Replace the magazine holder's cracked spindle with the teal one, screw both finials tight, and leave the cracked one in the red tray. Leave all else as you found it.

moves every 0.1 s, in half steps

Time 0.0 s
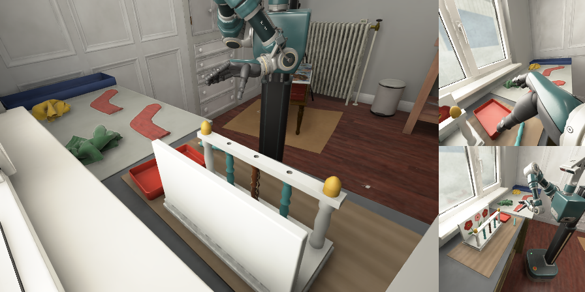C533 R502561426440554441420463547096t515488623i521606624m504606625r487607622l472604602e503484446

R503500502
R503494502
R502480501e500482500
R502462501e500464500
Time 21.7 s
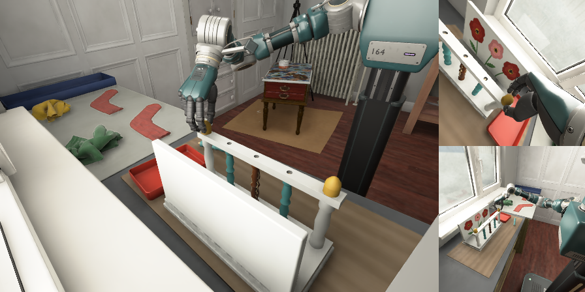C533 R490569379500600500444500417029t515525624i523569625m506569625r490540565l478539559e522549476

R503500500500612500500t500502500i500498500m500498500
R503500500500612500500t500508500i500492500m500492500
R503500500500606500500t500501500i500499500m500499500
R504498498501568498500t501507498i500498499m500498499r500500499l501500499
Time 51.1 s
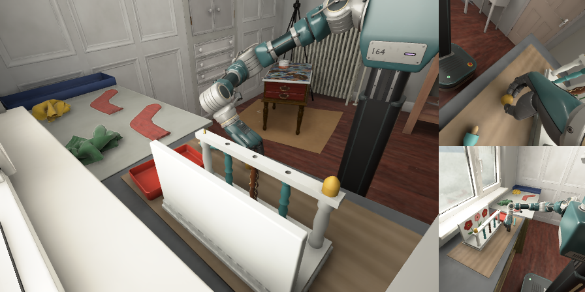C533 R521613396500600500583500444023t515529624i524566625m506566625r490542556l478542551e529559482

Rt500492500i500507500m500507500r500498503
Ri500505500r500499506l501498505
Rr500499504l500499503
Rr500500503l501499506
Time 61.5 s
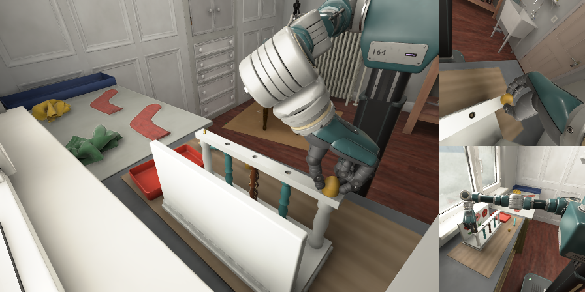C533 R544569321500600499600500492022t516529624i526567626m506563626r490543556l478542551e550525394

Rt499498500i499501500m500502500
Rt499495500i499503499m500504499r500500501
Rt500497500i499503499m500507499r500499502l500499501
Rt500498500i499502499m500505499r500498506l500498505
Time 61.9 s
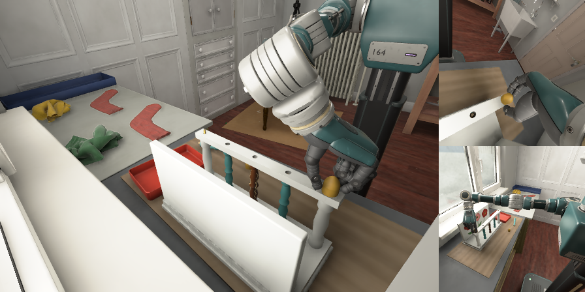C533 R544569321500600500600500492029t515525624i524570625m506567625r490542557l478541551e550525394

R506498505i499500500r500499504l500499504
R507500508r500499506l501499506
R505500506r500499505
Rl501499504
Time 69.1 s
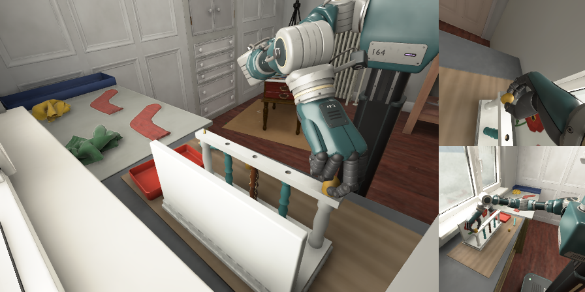C533 R545569322499600500538501407019t515532624i523567625m506563625r490541557l479541552e529544423

R506498502498392499500r499501499l500501499
R506498502500386500500
R507496500500394500500
R506498502500414500500r500502499l500500499
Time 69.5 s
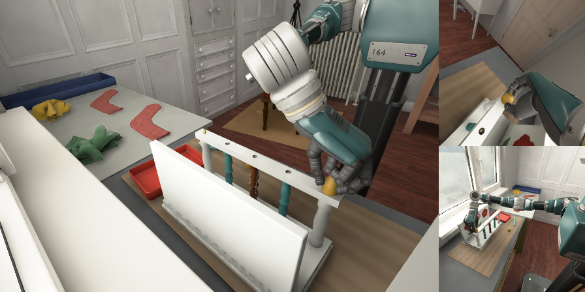C533 R545569322500600500587500451018t515531624i523567625m506563625r490542556l478542551e536537409

R506498502500432500500
R506498502500438500500t502515495i499490497m500494498
R505498504502458501500t501507498i500496499m500497499r500499500e555440444
Rt500499500i500501500m500501500l500500501
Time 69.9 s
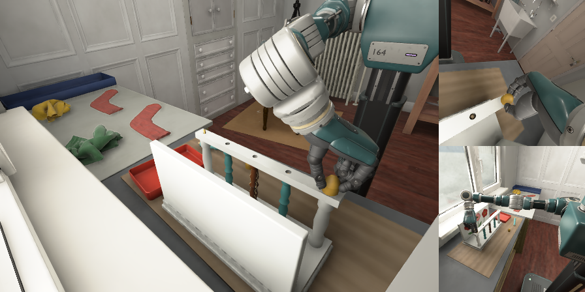C533 R545569321500600500600500492019t515530624i524566625m506562625r490543556l478542551e547526396

Rm500502500
Rt500499500i500502500m500502500
Rt500499500i500502500m500502500
R503498502500500500500t500497500i500503500m500503500
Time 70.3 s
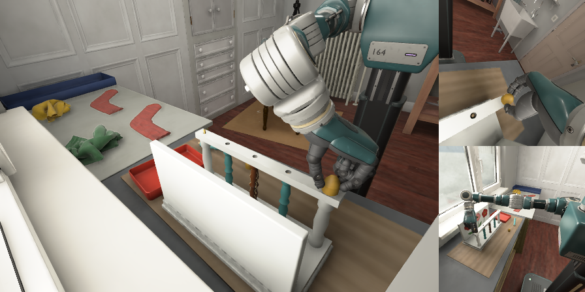C533 R544569321500600500600500492023t515529624i524569625m506565625r490542556l478542551e548525395

Rm500503500
R505500504i499500500
Rt500498500i500499500m500502500r500500503l501498502
Rr500499503l500499503
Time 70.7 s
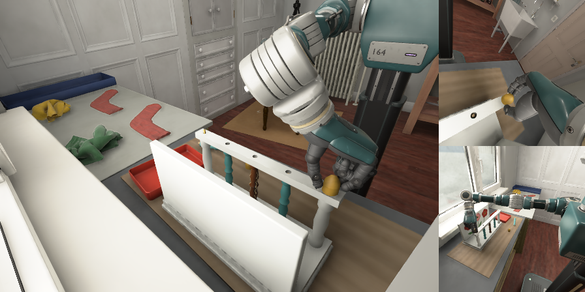C533 R544569322500600500600500492029t515526624i523570625m506568625r490542558l478541553e548525395

Rt500498500r500498507l501498505
R505498504t500497500i500501500m500502500l501500503
R505498506500502500500r500500504
R505498506500504500500r500500502l500500502
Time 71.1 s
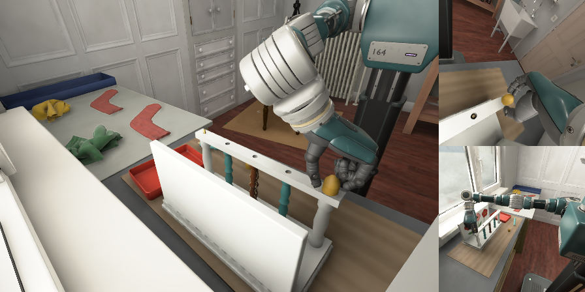C533 R544569322500600500600500491033t514523624i523571625m506570625r490540564l479540556e547526396

R504500505499506502500r500500502
R503500502499524502500r500500502
R503500502502550501500l500500501
R502498504500568500500l501500501e440540570
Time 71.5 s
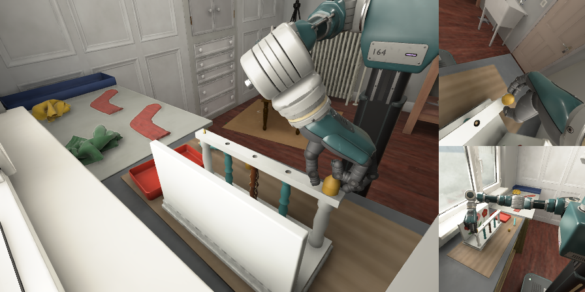C533 R545569322499600500595501468033t514523624i523571625m506571625r490540566l478540558e540531403

R504498505500582500500
R504498505500598500500
R506500502500606500500
R507500500500604500500
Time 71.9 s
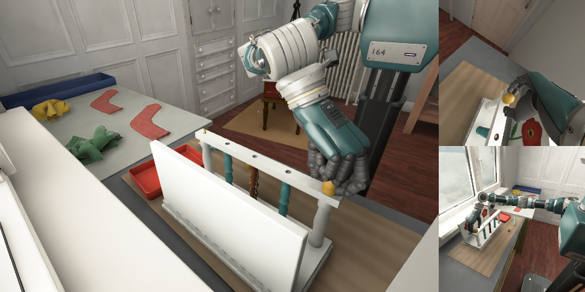C533 R545569323499600500553501415033t514523624i523571625m506571625r490540566l479540559e529538420

R506500499500602500500
R506500499501602498500
R504500501500604500500
R503500500500608500500
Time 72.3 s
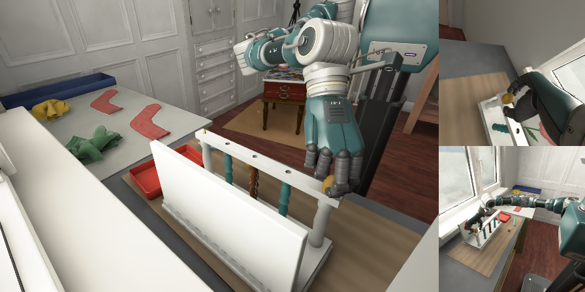C533 R545569323499600501484501401033t514523624i523571625m506571625r490540566l479540559e526538425

R504500498500614500500
R504498498500618500500
R504498498502610501500
R503498500502572501500
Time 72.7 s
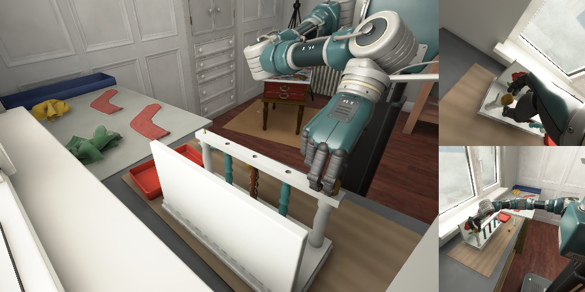C533 R546569322500600500420500440033t514523624i523571625m506571625r490540566l479540559e532538415

R503500502502530501500
hold
hold
hold
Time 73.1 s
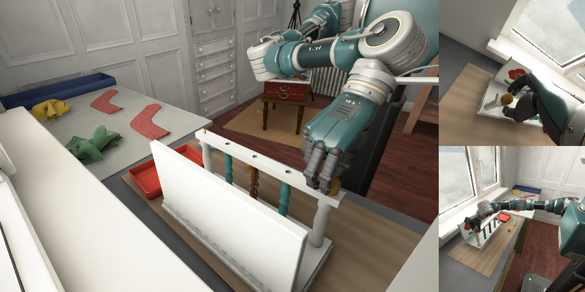C533 R545569323500600500416500445033t514523624i523571625m506571625r490540566l479540559e534539412

hold
hold
R503498500
R501498498
R501498496
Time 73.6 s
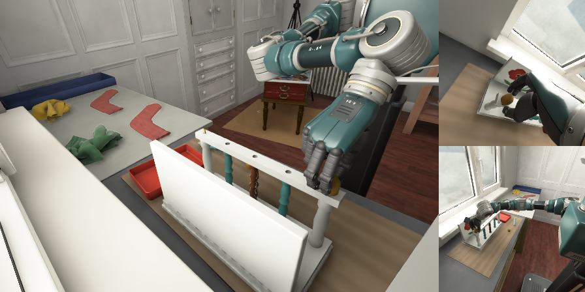C533 R545569323500600501416500445033t514523624i523571625m506571625r490540566l479540559e534538412

hold
hold
hold
R503498500t501504500i500495500m500496500
R501498498500498500500t501510500i500490500m500491500
